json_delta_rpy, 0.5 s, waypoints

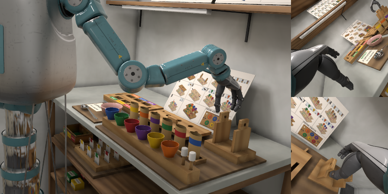R 219 -738 172, 0 0 -100, 72 -69 0, 60, tips 15 9 125, 21 84 126, 4 84 125. L 464 102 157, 27 -44 -86, -45 73 -51, 96, tips 15 12 123, 21 -106 124, 4 -106 125. Base. Camera -948 -780 495, 92 28 -26, 31 -95 7

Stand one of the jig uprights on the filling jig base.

{"right": {"position": {"x": -0.4, "y": 0.2, "z": -10.1}, "rotation": {"roll": 0.0, "pitch": 0.0, "yaw": -0.5}, "thumb": {"thumb_x": 0.1, "thumb_y": -0.3, "thumb_z": 0.0}, "index": {"index_x": 0.0, "index_y": -0.4, "index_z": -0.8}}, "left": {"position": {"x": 0.0, "y": -0.4, "z": -0.1}, "rotation": {"roll": 0.0, "pitch": 0.0, "yaw": 0.1}}}
